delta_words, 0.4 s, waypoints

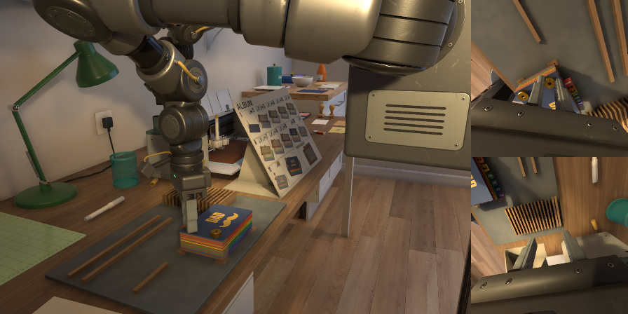R -152 221 975, 0 100 0, -90 0 43, 50. L -101 348 691, 0 100 0, -36 0 93, 20. Base. Camera 422, -1 29 96, 100 2 0

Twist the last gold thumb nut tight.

R right 0 L right 0 cw 35 close 8 B500500500
